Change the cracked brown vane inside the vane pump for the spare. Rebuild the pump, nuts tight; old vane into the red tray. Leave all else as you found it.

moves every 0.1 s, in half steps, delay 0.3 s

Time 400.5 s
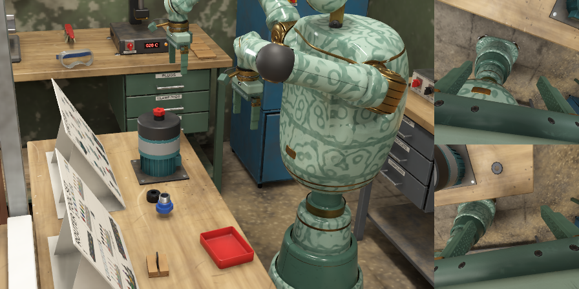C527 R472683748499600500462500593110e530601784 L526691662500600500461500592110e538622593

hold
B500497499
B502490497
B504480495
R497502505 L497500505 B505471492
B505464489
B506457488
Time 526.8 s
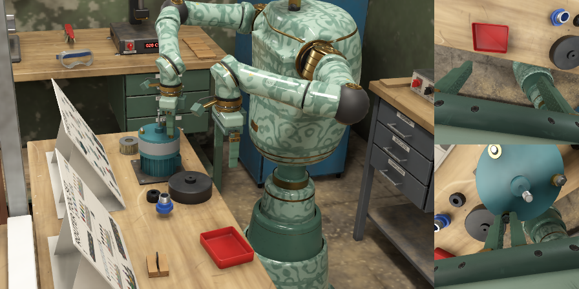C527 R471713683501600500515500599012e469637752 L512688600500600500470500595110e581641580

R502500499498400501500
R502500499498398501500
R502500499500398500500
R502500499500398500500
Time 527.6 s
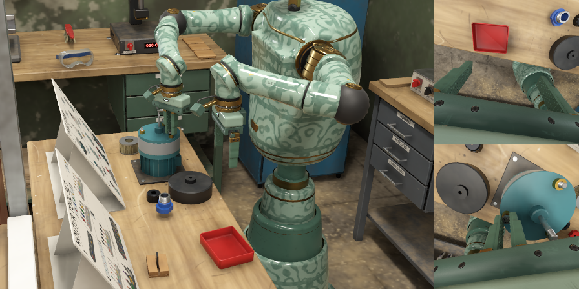C527 R471713683500600500412500548012e468646754 L512688600500600500470500595110e581641580

R502498499500396500500
R502498499500398500500e504536501
R502498499498398501500
R502498499498398499500
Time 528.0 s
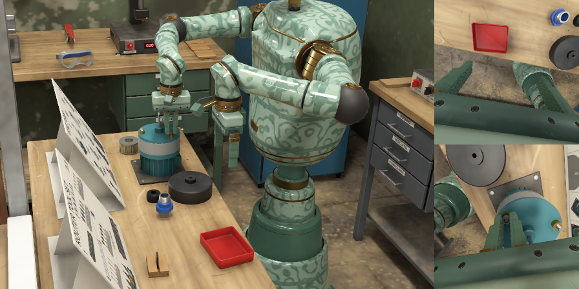C527 R471713683500600500404500471012e468653755 L512688600500600500470500595110e581641580

R502498499499396498500
R502498499500396500500
R502498499498398501500
R502498499498398501500
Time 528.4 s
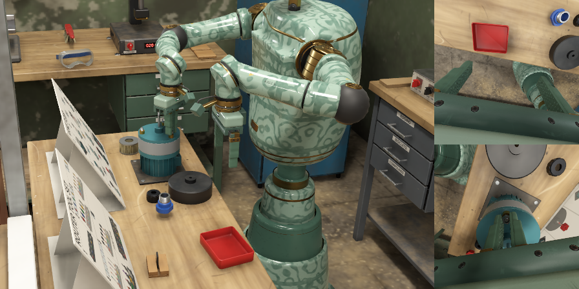C527 R471713683500600500453500412012e469660755 L512688600500600500470500595110e581641580

R502498499500396500500e510532497
R502498499500396500500
R502498499498396501500
R502498499498396501500
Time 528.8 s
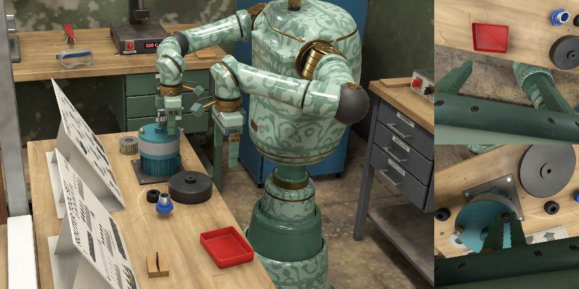C527 R471713683500600500530500405012e470666755 L512688600500600500470500595110e581641580

R502498499500396500500e513530494
R502498499500398500500
R502498499498398501500
R502498501498404501500
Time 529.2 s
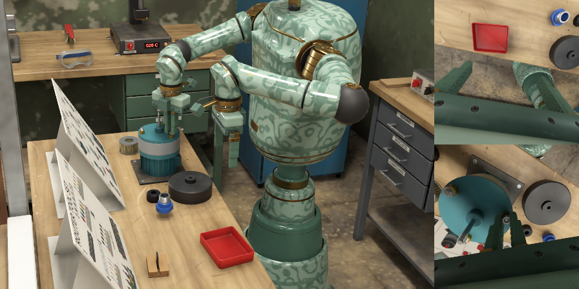C527 R471713683500600500589500455012e472672754 L512688600500600500470500595110e581641580

R502496501500440500500
R502494499502480499500
R500492500
R501492502
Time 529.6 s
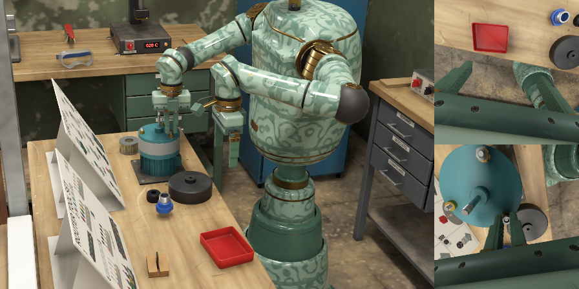C527 R471713683500600499597500525012e475678752 L512688600500600500470500595110e581641580

R501494502
hold
hold
R500486500500514500500e498494501
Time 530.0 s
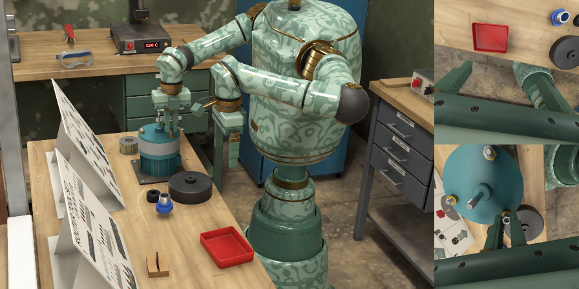C527 R471711683500600500596500529012e475677752 L512688600500600500470500595110e581641580

R501470502500532500500
R500452506500558500500
R500438515500584500500
R500442527500592500500
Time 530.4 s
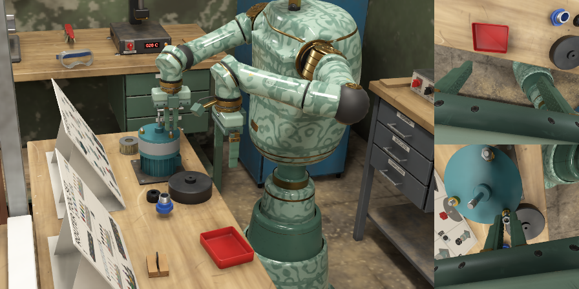C527 R471709683500600500598500521012e475676752 L512688600500600500470500595110e581641580

R496454543500590500500
R494476556499594498500
R495500566499596498500e488472571
R496518568501596498500e494488569
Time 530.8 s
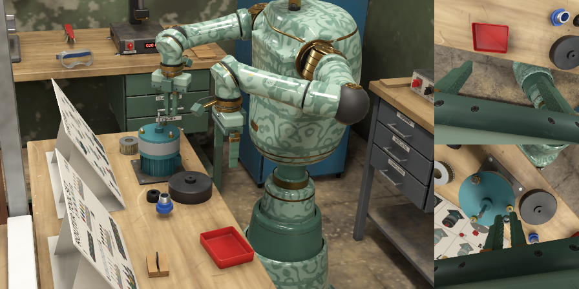C527 R471697687499600500592501461012e469661756 L512688600500600500470500595110e581641580

R495530566502598499500
R496538562502598499500
R495542560500600500500
R495544558500600500500
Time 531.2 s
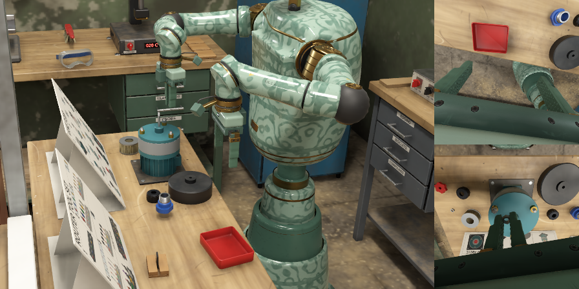C527 R469698701500600500541500409012e466653771 L512688600500600500470500595110e581641580

R496546556499598498500
R497548553500598500500
R497550551502598499500e512516547
R496550549500598500500
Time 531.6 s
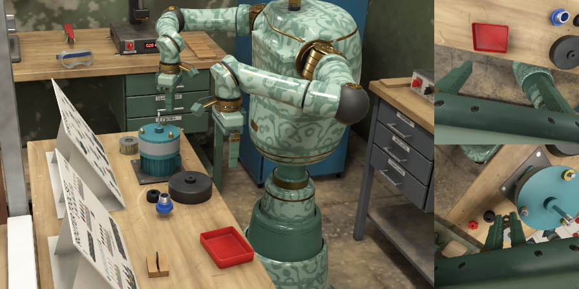C527 R468708714500600500467500406012e466652785 L512688600500600500470500595110e581641580

R496554549500600500500
R498554549500598500500
R497554547500598500500
R497554545500598500500
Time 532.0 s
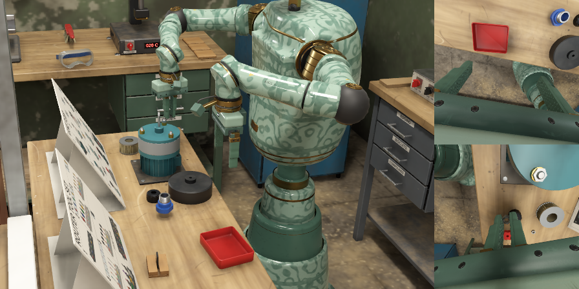C527 R467719725500600500411500455012e469655796 L512688600500600500470500595110e581641580

R499556544500598500500
R498558542500598500500
R497558539500598500500
R496560537500598500500
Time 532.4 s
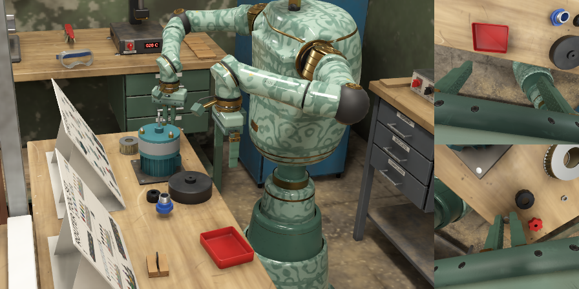C527 R466732736500600500404500529012e473659804 L512688600500600500470500595110e581641580

R499558530500590500500
R499544519501562502500
R500530508501534502500
R501518502500514500500
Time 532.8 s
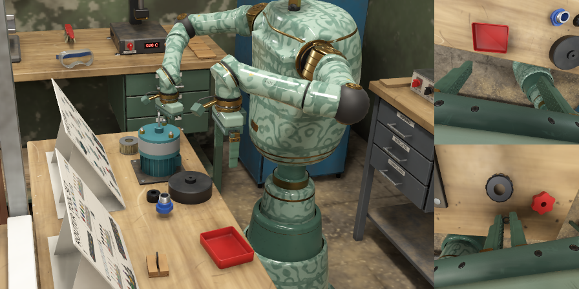C527 R465745744500600500450500586012e477664810 L512688600500600500470500595110e581641580

R500508500
R501504502
hold
hold
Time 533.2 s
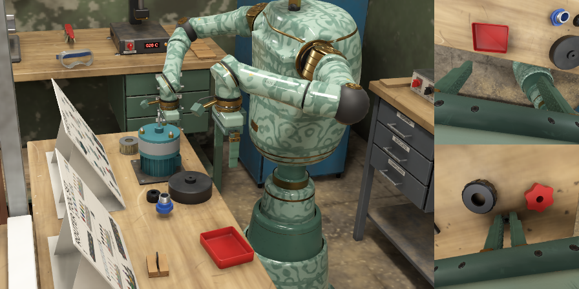C527 R465751746500600501471500596012e478668811 L512688600500600500470500595110e581641580

R501502502
R501500502500500500511
hold
hold
hold
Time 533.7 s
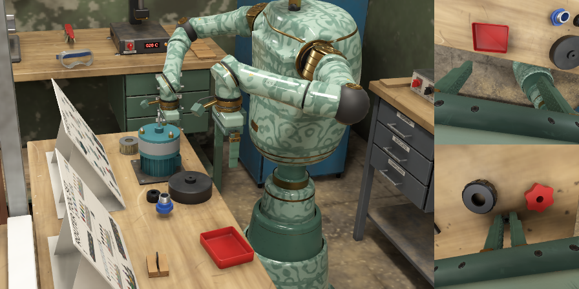C527 R465751746500600500471500596012e478668811 L512688600500600500470500595110e581641580

R502498499
R502490499
R500476500500502500500
R499452498500514500500
R499428490500528500500
